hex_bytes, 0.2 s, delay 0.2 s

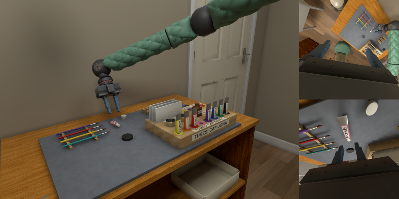R -175 315 827, 27 87 -40, 82 0 57, 34. L -305 -221 534, 0 100 0, 45 0 89, 110. Camera 403, -1 31 95, 100 3 0

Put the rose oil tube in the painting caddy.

7FF7FB805800800801B0B7FF7FE7FF800800801000
